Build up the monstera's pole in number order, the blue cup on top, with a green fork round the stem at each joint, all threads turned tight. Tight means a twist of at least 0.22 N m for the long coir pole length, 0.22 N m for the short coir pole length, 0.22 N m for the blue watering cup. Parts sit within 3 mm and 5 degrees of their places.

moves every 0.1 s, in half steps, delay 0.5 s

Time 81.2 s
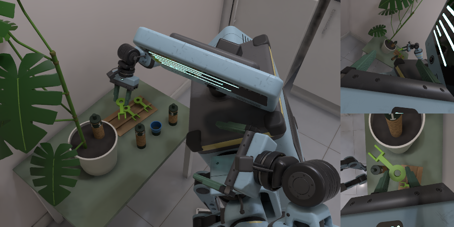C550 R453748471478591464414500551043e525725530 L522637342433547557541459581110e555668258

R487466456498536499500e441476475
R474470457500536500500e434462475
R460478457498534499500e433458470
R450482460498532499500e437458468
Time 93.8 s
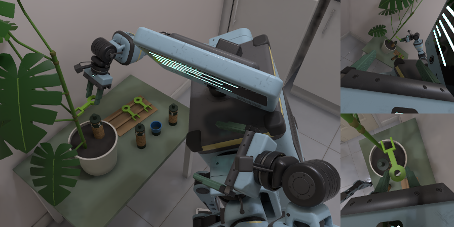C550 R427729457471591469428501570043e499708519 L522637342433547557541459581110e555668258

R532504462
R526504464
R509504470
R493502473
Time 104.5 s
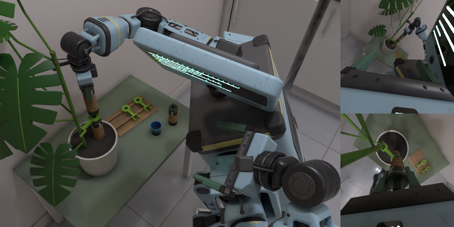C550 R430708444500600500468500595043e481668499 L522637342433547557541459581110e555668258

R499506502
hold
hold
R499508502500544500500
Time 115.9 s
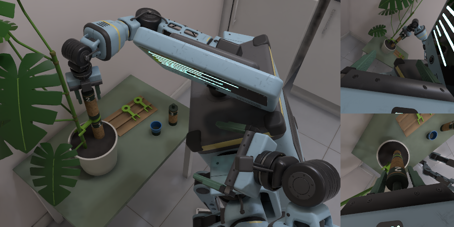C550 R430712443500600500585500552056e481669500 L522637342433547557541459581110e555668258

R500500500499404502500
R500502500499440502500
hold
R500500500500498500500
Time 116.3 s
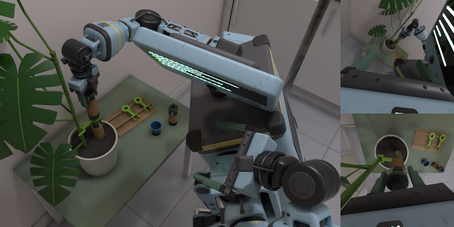C550 R430712443500600500524500597056e481670499 L522637342433547557541459581110e555668258

R500500500500500500484
hold
hold
hold
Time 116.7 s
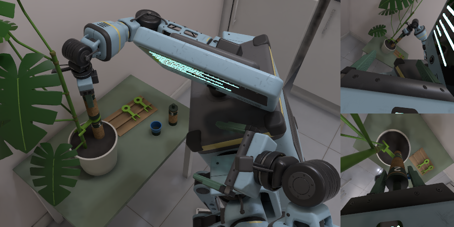C550 R430712443500600500468500595056e481670500 L522637342433547557541459581110e554668258

R500500500500508500494
R500500500500544500500
R500500500500582500500
R500500500500600497500
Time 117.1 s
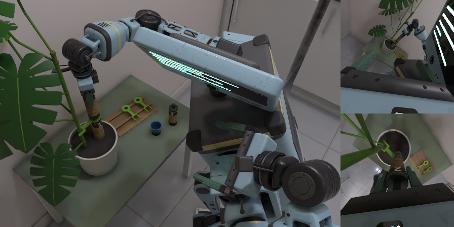C550 R430712443500600500468500595044e481670500 L522637342433547557541459581110e555668258

R500500500500602497500
R500500500498604499500
R500500500498604499500
R500500500498604499500
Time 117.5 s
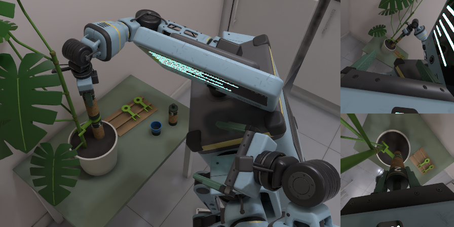C550 R430712443500600500491500600044e481670500 L522637342433547557541459581110e554668258

R500500500498602499500
R500500500498602499500e502490501
R500500500498604499500
R500500500498604499500
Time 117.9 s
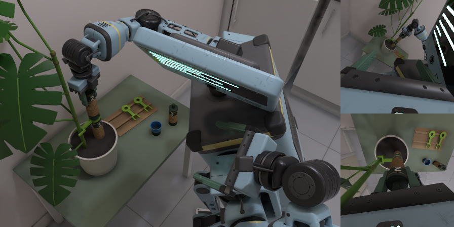C550 R430712443500600500563500577044e481669500 L522637342433547557541459581110e555668258

R500500500498596499500
R500500500498560499500
R500500500498522499513
hold
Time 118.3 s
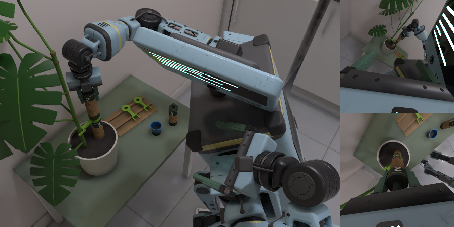C550 R430712443500600501599500511044e482668500 L522637342433547557541459581110e555668258

hold
hold
hold
hold
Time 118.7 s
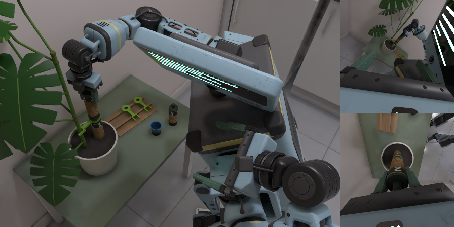C550 R430712443500600501590500456044e482667499 L522637342433547557541459581110e555668258

R500500500500456500500
R500500500500412500500
R500500500499396502500
R500500500499396502500
R502500501502398501500
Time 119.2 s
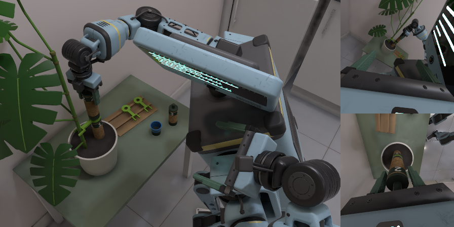C550 R430712443500600500590500456057e482667500 L522637342433547557541459581110e555668258

R501500498502398501500e502500501
R501500498500396500500
R500500500500396500500
R499500502499398502500
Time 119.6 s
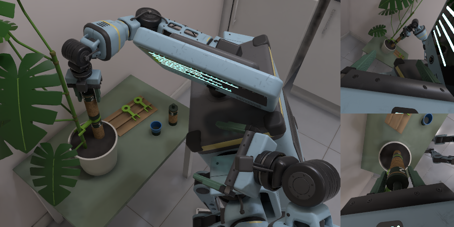C550 R430712443500600500599500516057e481669500 L522637342433547557541459581110e555668258

R499500502500396503500
R500500500502396501500
R501500498500404500500
R500500500500442500500
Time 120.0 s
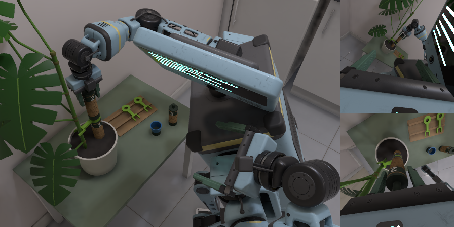C550 R430712443501600500559500581057e481670499 L522637342433547557541459581110e555668258

R499500502500480500500
hold
R500500500500500500483
hold
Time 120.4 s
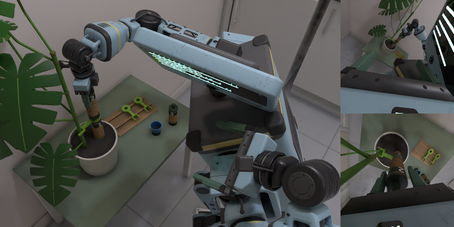C550 R430712443500600500485500599057e481671499 L522637342433547557541459581110e555668258

hold
hold
R500500500500508500500
R500500500500544500495
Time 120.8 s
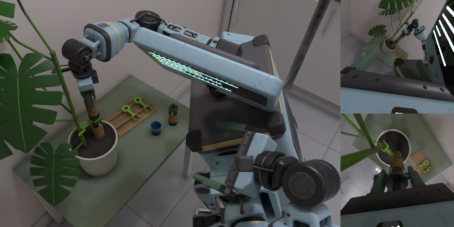C550 R430712443500600500468500595055e481671499 L522637342433547557541459581110e555668258

R500502500500582500500e502490501
R500502500500600500500
R500502500498602499500
R500502500498602499500
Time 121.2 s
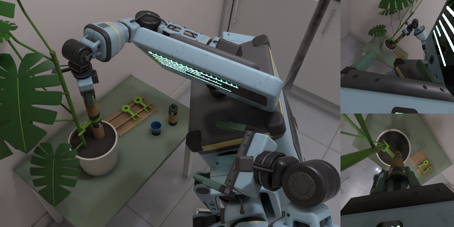C550 R430712443500600500469500595043e481671499 L522637342433547557541459581110e555668258

R500502500498604499500
R500502500498604499500
R500502500498604499500
R500502500498602499500
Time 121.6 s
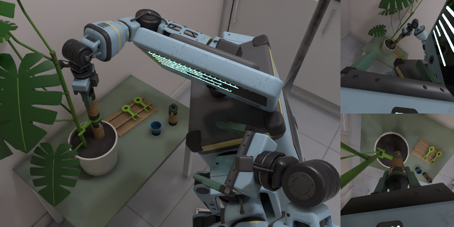C550 R430712443500600500529500596043e481669500 L522637342433547557541459581110e555668258

R500502500498604499500
R500502500498604499500
R500502500498596499500e502490501
R500502500498560499500
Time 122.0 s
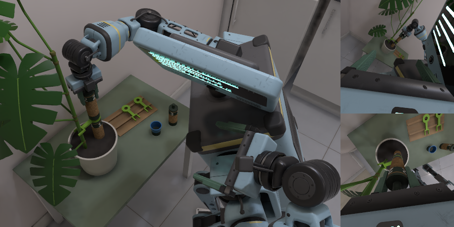C550 R430712443500600501588500547043e481669500 L522637342433547557541459581110e555668258

R500502500498520499513
hold
R500500500
hold
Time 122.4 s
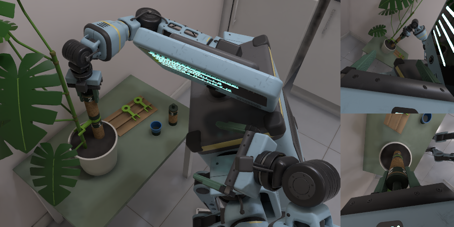C550 R430713443500600501596500472043e482667500 L522637342433547557541459581110e555668258

R500498500500494500500
R500500500500458500500
R500500500500418500500
R500500500499398502500
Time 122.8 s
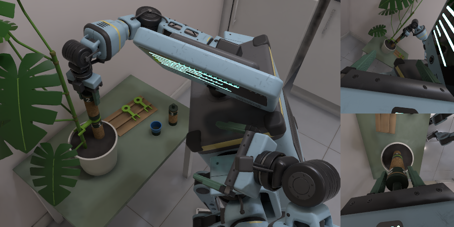C550 R430713443500600500590500456056e482667500 L522637342433547557541459581110e555668258

R500500500499396502500
R500500500502398501500
R500500500502398501500
R500500500499398502500
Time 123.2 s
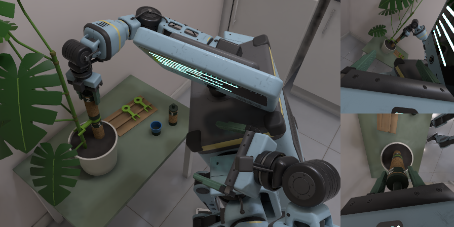C550 R430713443501600500597499477056e482668500 L522637342433547557541459581110e555668258

R500500500499396502500
R500500500502396501500
R500500500502396501500e498496496
R500500500500398500500
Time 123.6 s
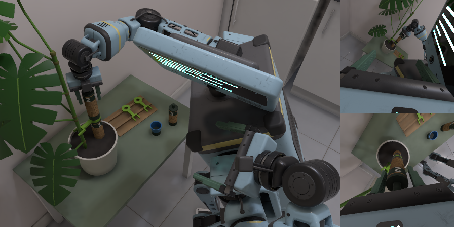C550 R430713443500600500585500552056e481669500 L522637342433547557541459581110e555668258

R500500500499404502500
R500502500500440500500
R500500500500480500500
hold
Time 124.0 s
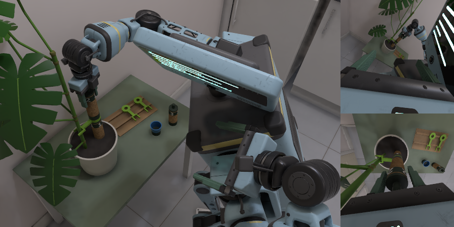C550 R430713443500600500524500597056e481670499 L522637342433547557541459581110e555668258

R500500500500500500484
hold
hold
R500500500500500500494
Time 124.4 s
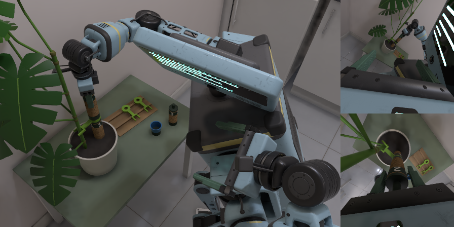C550 R430713443500600500468500595056e481671500 L522637342433547557541459581110e555668258

hold
hold
R500500500500544500500
R500500500500588500500
